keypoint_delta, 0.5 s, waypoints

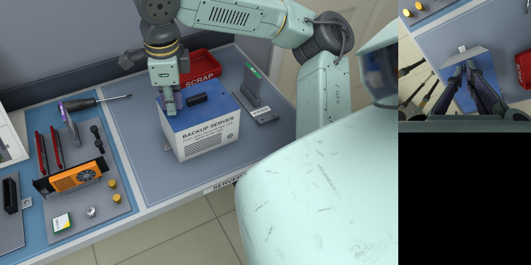R -81 476 478, 0 100 0, -4 0 100, 7. Camera 611, -3 77 64, 100 4 0

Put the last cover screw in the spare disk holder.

R509472502498499506504499491
